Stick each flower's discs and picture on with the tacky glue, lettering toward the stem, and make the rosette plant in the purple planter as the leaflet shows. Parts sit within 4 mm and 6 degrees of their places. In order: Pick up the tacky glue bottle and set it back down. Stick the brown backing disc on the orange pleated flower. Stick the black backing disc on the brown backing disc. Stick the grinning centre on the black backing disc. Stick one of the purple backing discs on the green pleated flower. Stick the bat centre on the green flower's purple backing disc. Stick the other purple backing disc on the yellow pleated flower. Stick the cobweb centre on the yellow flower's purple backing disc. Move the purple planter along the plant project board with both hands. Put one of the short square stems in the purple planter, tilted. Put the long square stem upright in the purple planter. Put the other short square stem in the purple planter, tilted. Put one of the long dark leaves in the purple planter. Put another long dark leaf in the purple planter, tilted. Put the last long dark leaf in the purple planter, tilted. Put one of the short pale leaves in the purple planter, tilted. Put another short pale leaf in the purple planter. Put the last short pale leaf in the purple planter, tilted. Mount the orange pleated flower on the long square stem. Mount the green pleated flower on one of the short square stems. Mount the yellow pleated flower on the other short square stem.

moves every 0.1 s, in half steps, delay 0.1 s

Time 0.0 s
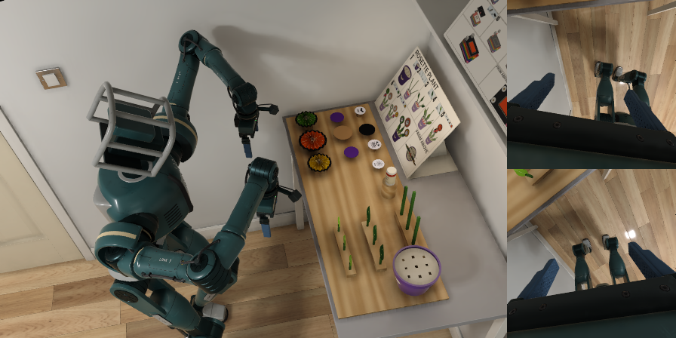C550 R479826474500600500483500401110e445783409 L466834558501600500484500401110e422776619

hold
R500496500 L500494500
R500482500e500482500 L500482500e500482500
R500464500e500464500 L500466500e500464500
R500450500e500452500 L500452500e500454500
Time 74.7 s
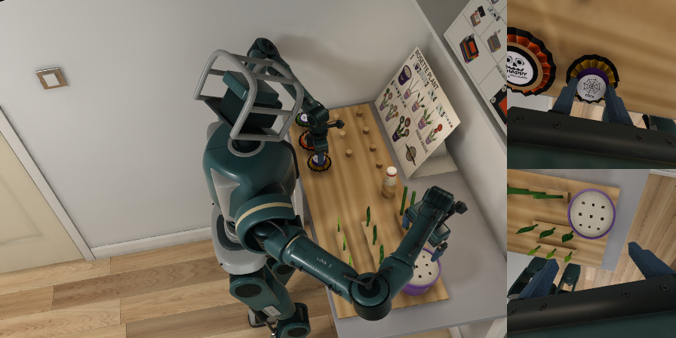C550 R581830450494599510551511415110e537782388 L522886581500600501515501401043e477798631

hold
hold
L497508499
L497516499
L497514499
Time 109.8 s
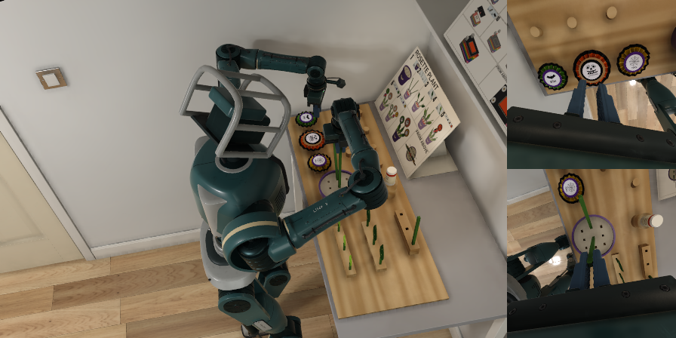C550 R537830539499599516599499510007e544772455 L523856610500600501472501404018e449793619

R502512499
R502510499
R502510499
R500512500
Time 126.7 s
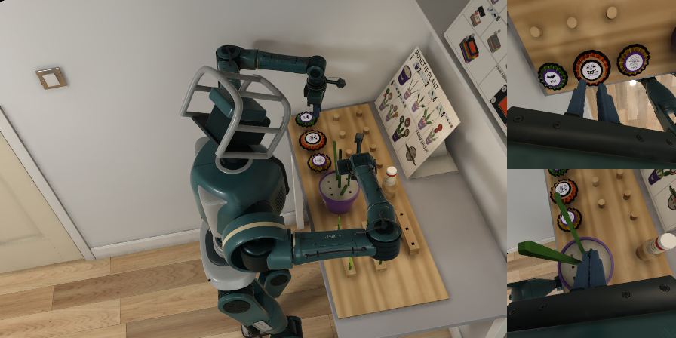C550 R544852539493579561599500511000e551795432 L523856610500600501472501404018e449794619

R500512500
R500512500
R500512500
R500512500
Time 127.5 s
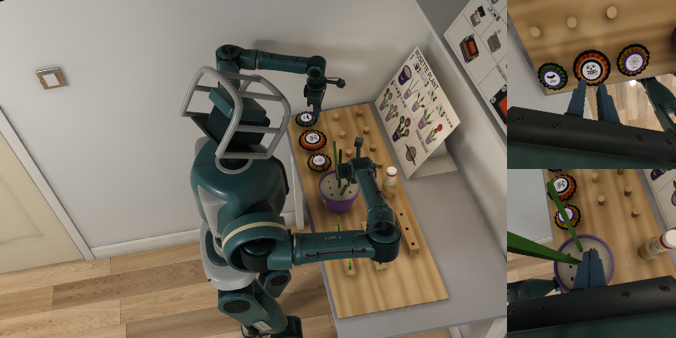C550 R544856539493579562599500511000e551798433 L523856610500600501472501404018e449794619

hold
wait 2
R500500500500500500513
hold
hold
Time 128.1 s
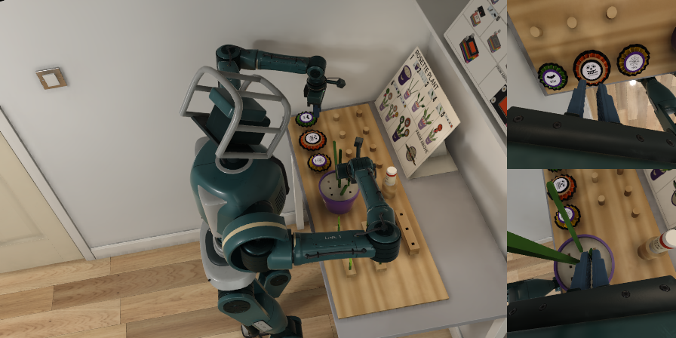C550 R544856539493579561599500511009e551798432 L523856610500600501472501404018e449794619

hold
R502492495
R504476482
R506466468
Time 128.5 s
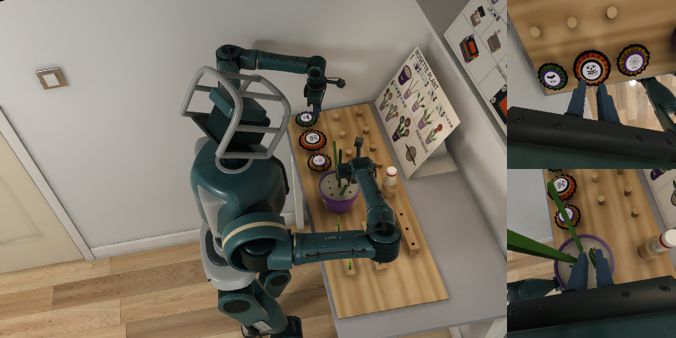C550 R544855539493579562599500511013e551798432 L523856610500600501472501404018e449794619

R507472458496500500500
R513484446490498498504
R522496425486498498500
R529510404482498496500e493480434
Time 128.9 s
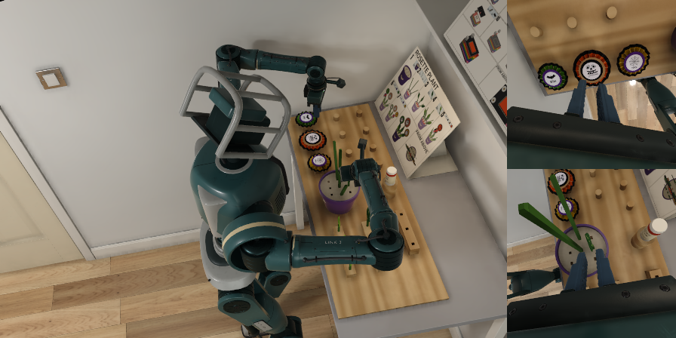C550 R547850529494581558599500511017e551794424 L523856610500600501472501404018e449794619

R532518393479498495500e489478431
R533522390478498496500e486480433
R531526390474498498500
R531522390473498496500
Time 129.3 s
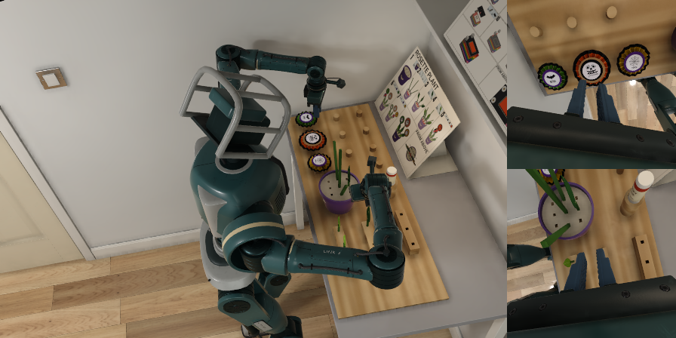C550 R553854507496589546599498512017e549790410 L523856610500600501472501404018e449794619

R531520387474498498500
R532522389477498499500e479492446
R532522393479498499500e476490445
R529520404481498498500
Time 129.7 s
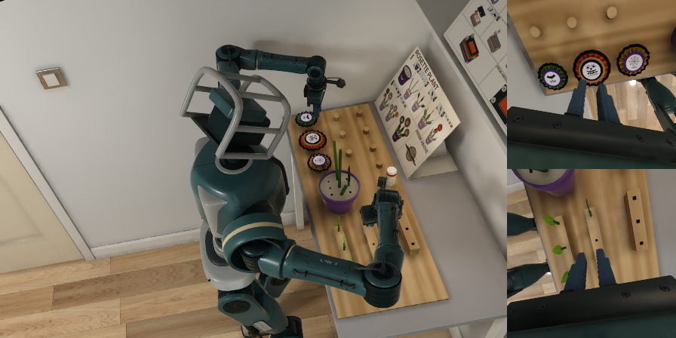C550 R559858484497595530599499514017e545788398 L523856610500600501472501404018e449794619

R522518425486500498500
R515514454490500498500
R507508478
hold
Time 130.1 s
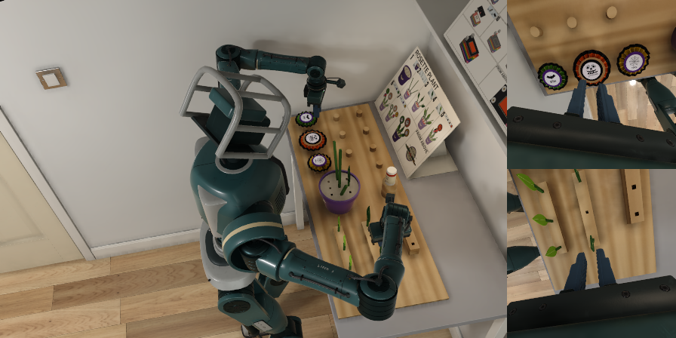C550 R563861470497598521599500515017e541788390 L523856610500600501472501404018e449794619

hold
R499526507
R497552513
R496564513
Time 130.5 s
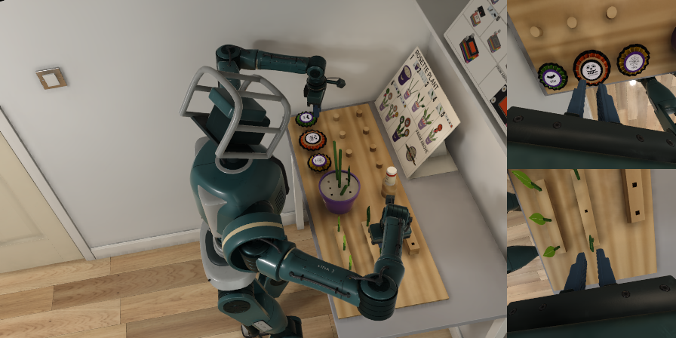C550 R563865471497598521599500514017e541789391 L522856610500600501472501404018e449794619

R497554513
R498532505e508510512
R499512503500500500500
hold
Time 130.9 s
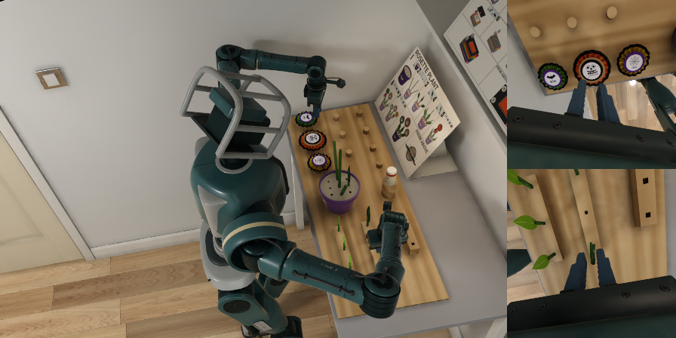C550 R563874473497598521599500515017e543794394 L523856610500600501472501404018e449794619

R500500500500500500483
hold
hold
hold
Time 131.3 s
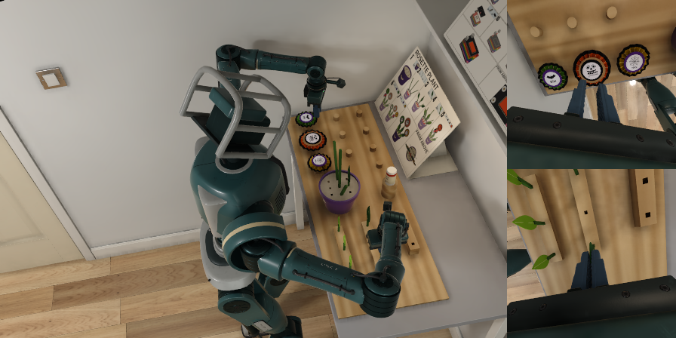C550 R563874473497598521599500515001e544794395 L523856610500600501472501404018e449794619

R500496500
R500478500
R500458504503500501500
R492456520513500503500
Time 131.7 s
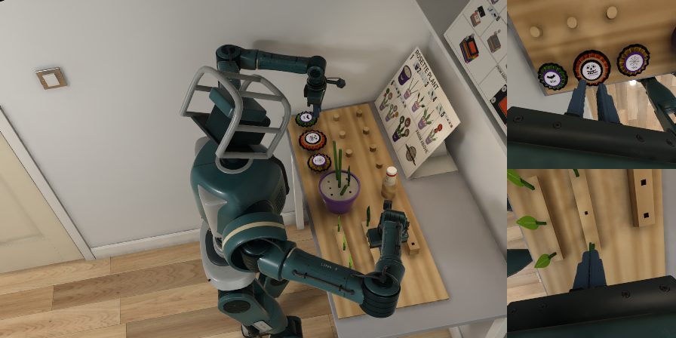C550 R563871473497598521599500514000e543793394 L523856610500600501472501404018e449794619

R483460545524502503500
R469460570531502504500
R462450587536502504500e503502505
R459442591540500504500e503502505
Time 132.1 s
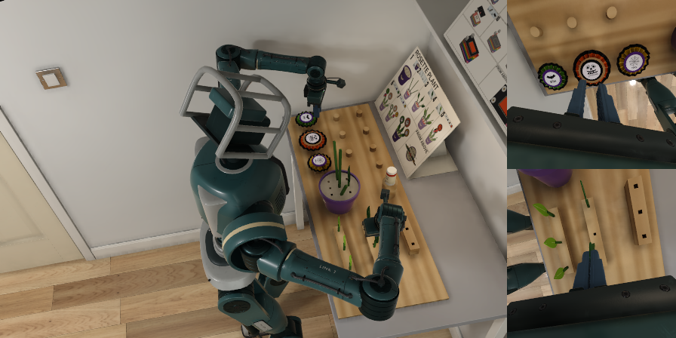C550 R558862483495592538599499513000e542792392 L523856610500600501472501404018e449794619

R460438584540500504500
R464446570539502505500
R471458558539502505500
R479480551539502507500
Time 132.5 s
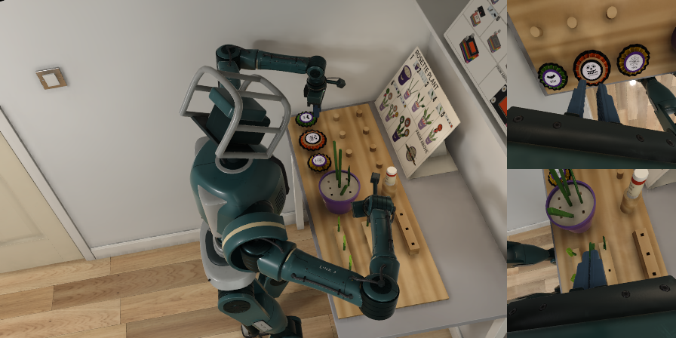C550 R551850500494579562599499512000e543794393 L523856610500600501472501404018e449793619

R484498547539502507500
R488518542530502505500
R492528538520502503500
R495522525510502502500e505518513
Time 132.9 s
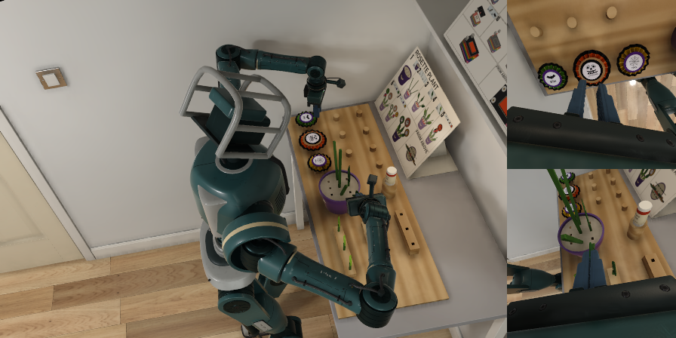C550 R548851509492561578599500511000e542803393 L523856610500600501472501404018e449793619

hold
hold
hold
hold
hold
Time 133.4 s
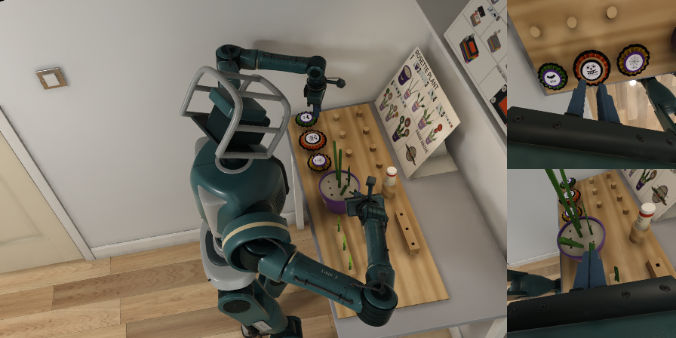C550 R547853511492559580600500510000e542805394 L523856610500600501472501404018e449793619

R501502502
R500506504
R499508507503500501500
R497508508
R497508508
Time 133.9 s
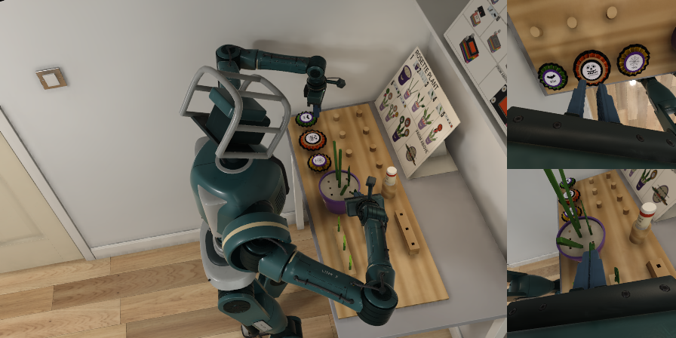C550 R547854512492558581600500510000e543806395 L523856610500600501472501404018e449793619

R498508510500498500500
R498510510
R500508509
R499508507
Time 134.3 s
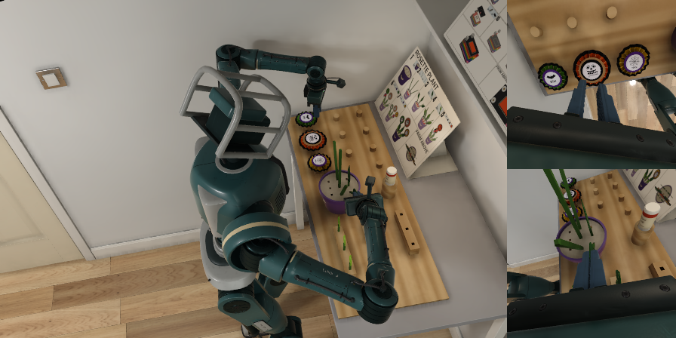C550 R547856514491558581599500511000e543807397 L523856610500600501472501404018e449793619

R499508507
R497510508
R497512508
R500510509
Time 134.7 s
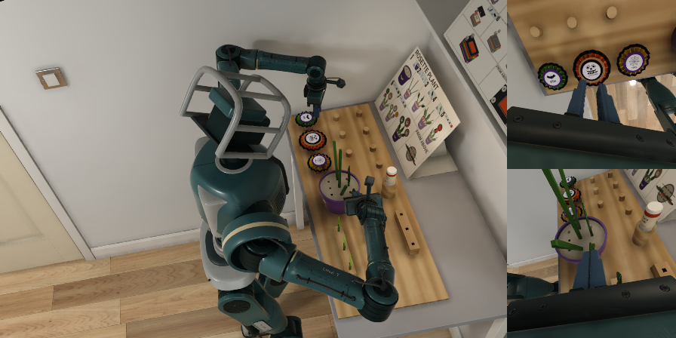C550 R547858516491558581599500511000e544808399 L523856610500600501472501404018e449793619

R499508507
R499508507
R499508507
R499510507
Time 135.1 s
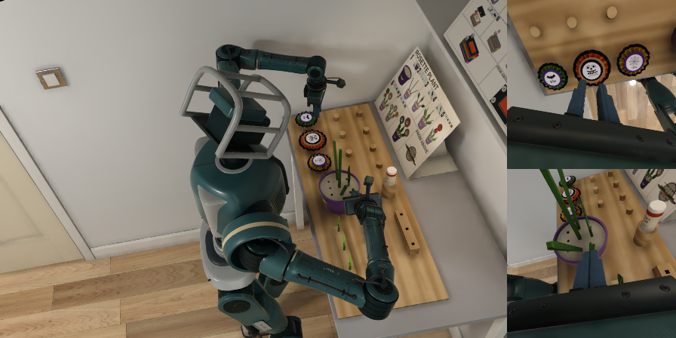C550 R547860517491558581599500511000e544809400 L523856610500600501472501404018e449793619

R499510507
R500508509
R500508509
R499506507
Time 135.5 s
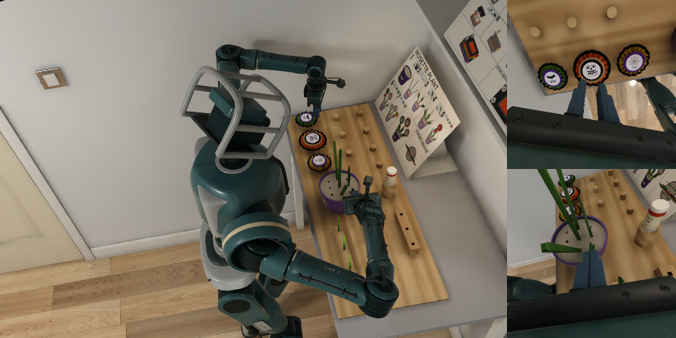C550 R546861519491558581599500511000e545811402 L523856610500600501472501404018e449793619

R499504503
hold
hold
R501500502
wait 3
R500500500
hold
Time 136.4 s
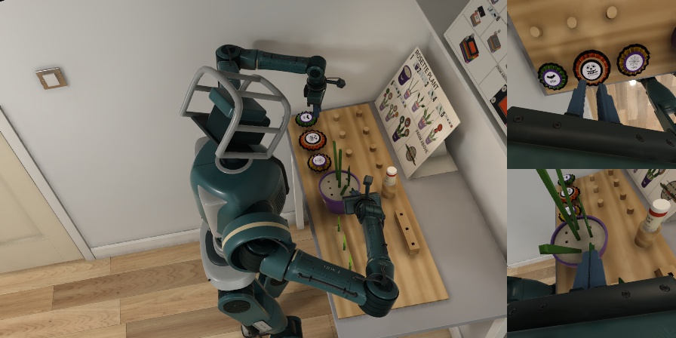C550 R546862519491558581599500511000e545811403 L523856610500600501472501404018e449793619

hold
hold
R500500500500500500513
hold
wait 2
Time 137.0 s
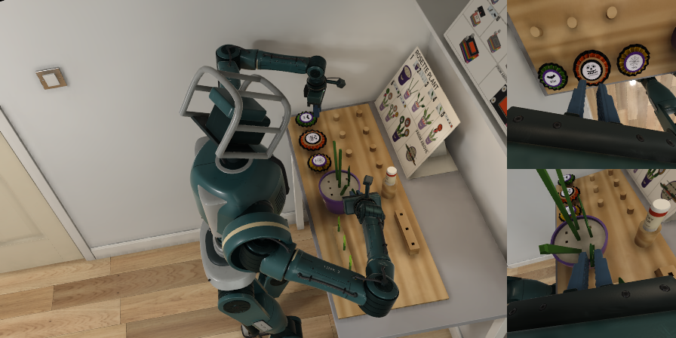C550 R546862519491558581599500511013e545811403 L523856610500600501472501404018e449793619

R500498496 L503500494500502500500
R502486478 L515502472498508501500
R507474458 L529504447498516501500
R514472436490500498500 L543504422496524502500
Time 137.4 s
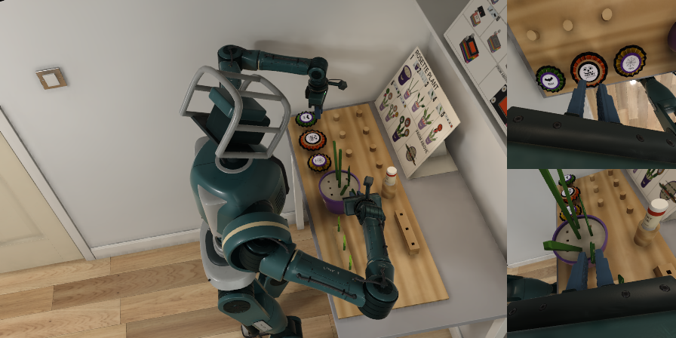C550 R547860516491558581599500511013e544810401 L525856606500600500469500405018e450794620

R520476417480498497500 L551506408496530502500
R527484405470498495500 L558506403496534500500
R531494394466498495500e477452451 L559506402496534500500
R532498391465498493500e475450452 L560504403496534502500
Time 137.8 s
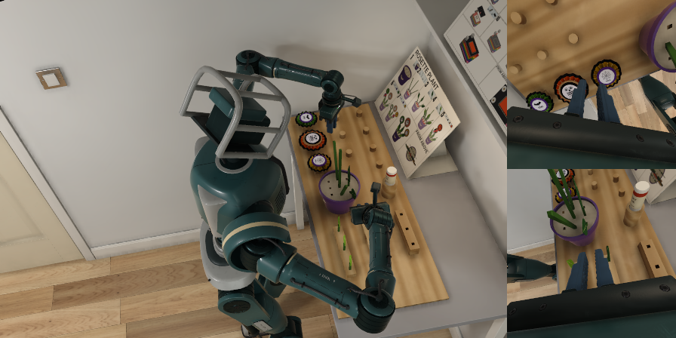C550 R551855499493570571599499511013e540804390 L535857587498600498449497414018e465801619

R532498389463498494500 L560504403496536502500e600526471
R532498389461498495500 L558504403496536502500
R532496389461498495500 L552502401498536501500
R531494387461500495500 L542506395498536501500
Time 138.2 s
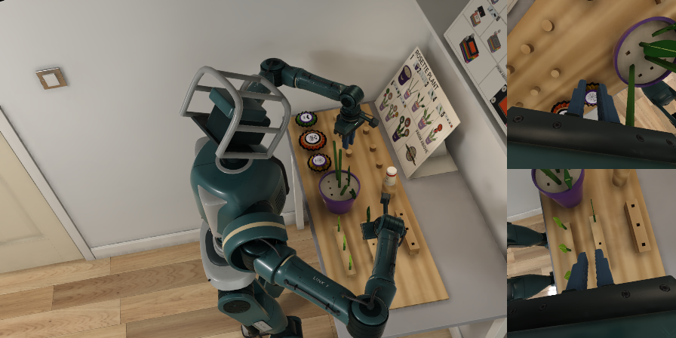C550 R557855476495586551599498513013e535794381 L548858567496600496429494430018e486806613

R531492387461500495500 L535504394500536500500
R531490385461498495500e477472478 L529504390499536498500
R532488384461498495500e479472482 L523502389500534496500
R531488387461498495500 L517504390500532496500
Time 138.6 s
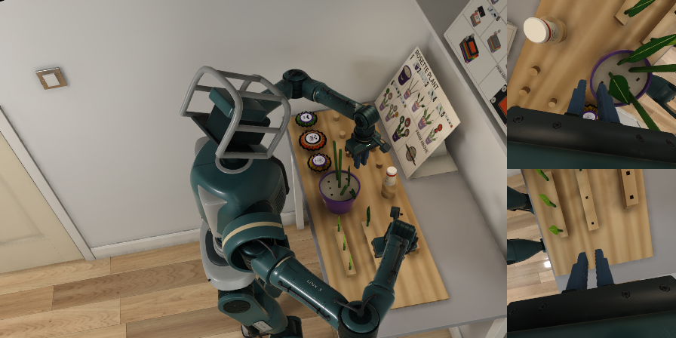C550 R563853453498596527599498514013e529789374 L555859545495600497413494451018e504811601

R530488392462500497500 L512504388500532496500
R526492412470500498500 L508506390502532495500
R521494435477500499500 L506508393502534495500
R509498466 L504512417499528494500
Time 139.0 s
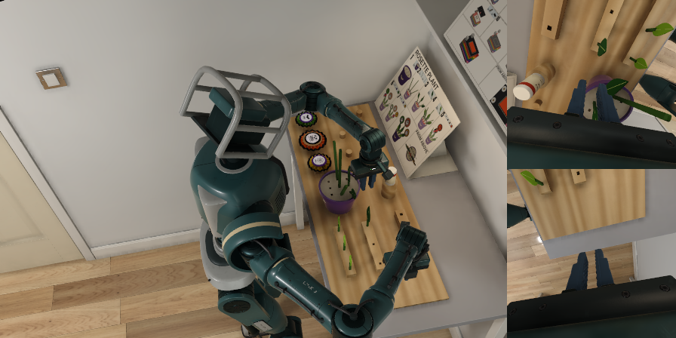C550 R569851433500600504599500515013e525786371 L557860521498600500404498473018e517813587

R503498487495500498500 L501512445500520496500
L501508475499510498500
L500502491499504498500
hold
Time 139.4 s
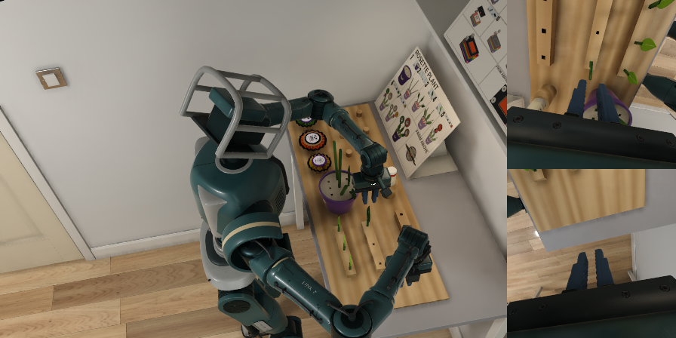C550 R570850430500600500599499515013e525786371 L558862511500600500401500485018e523814577

hold
Le502486504
Le507462505
Le511440508
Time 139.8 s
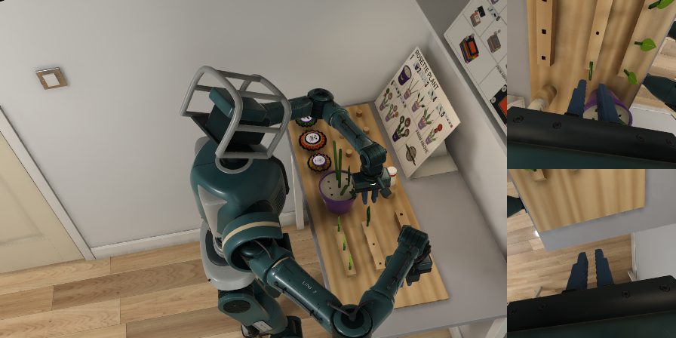C550 R570850430500600500599500515013e525786371 L558862511501600500401501485018e523813578

L500500500e513430503
Le511428499
Le509426495
Le508428489
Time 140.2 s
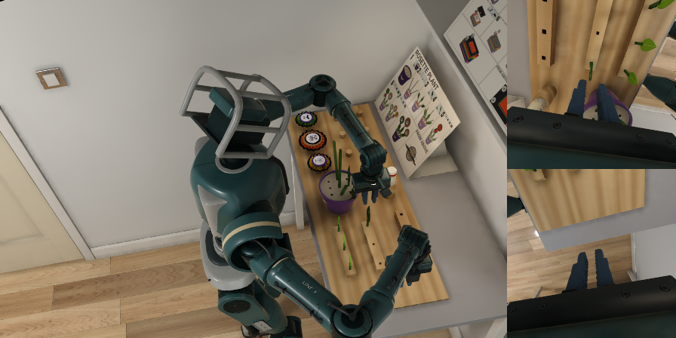C550 R570850430500600500599500515013e525786371 L558862511501600500401501485018e525800579

Re501500502 Le506428486
L497502499e506412477
L500498500500500500500e503422476
Le502466486
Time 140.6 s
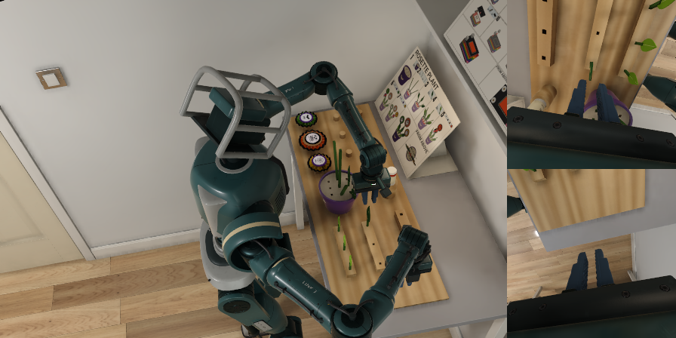C550 R570850430500600500599500515013e525786371 L558862511501600500401501485018e526785576

hold
hold
hold
L503526501
L504552500
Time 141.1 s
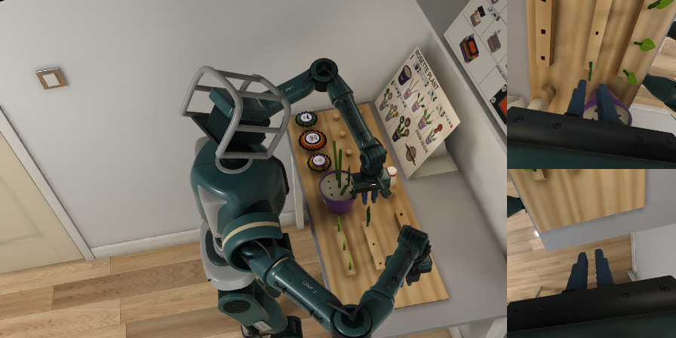C550 R570850430500600500599500515013e525786371 L558862511501600499401501485018e526780574

L504564500
L504554498
L500534500
L500512500
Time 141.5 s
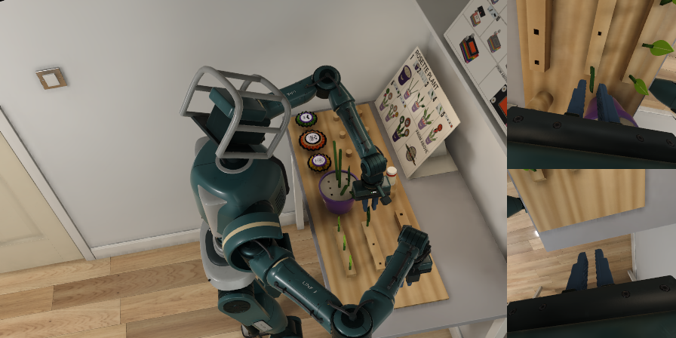C550 R570850430500600500599500515013e525786371 L559873511500600499401500485018e528787573

hold
L500498500500500500482
hold
hold
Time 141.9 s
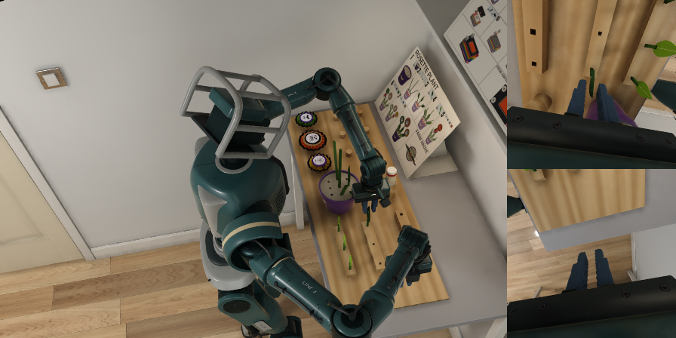C550 R570850430500600500599500515013e525786371 L559875511501600499401501485015e528788572

hold
L500496500
L500476500
L502456504497500499500e492470511
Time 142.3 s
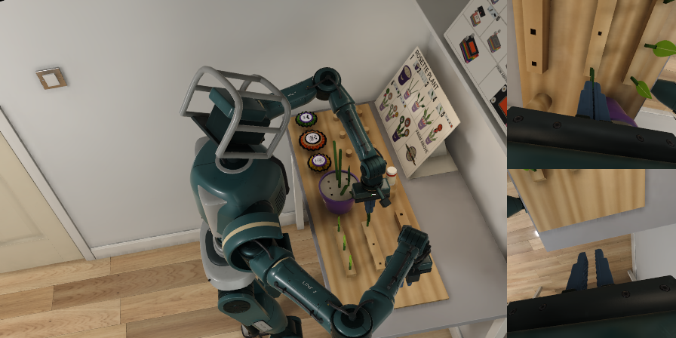C550 R570850430500600500599500515013e525786371 L559874511501600500401501485000e528788573

L506444524488500499500
L511446548477500499500
L516448575470500498500
L516452588465502498500
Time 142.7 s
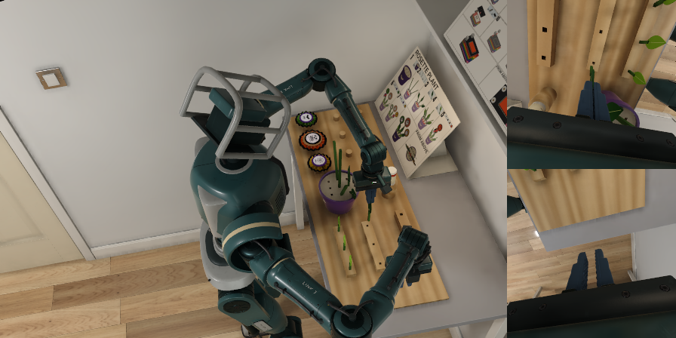C550 R570850430500600501599500515013e525786371 L560864516501600491401500485000e523783581

L512454597464502496500e409516603
L502458600461502495500e402520594
L485460598462504492500e393524585
L469466597464504492500e386528575
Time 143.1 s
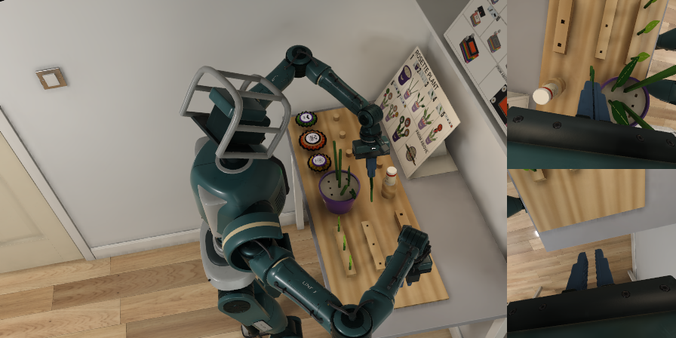C550 R570850430500600500599500515013e525786371 L562855535503594466401499487000e505786602

L451478593467502492500e383522561
L441492591470502495500
L440506588474502498500
L444516583478502498500
